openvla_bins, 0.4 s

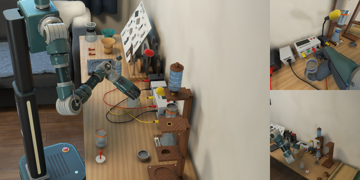R -11 2 2198, 36 42 83, 74 42 -53, 66, tips 15 6 125, 22 87 126, 5 87 126, -13 88 122, -28 90 109. Base. Camera 2175, 4 -80 -59

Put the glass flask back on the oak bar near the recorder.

117 93 85 128 128 128 176 128 128 128 128 128 128 128 128 128 128 128 128 128 128 128 128 128 128
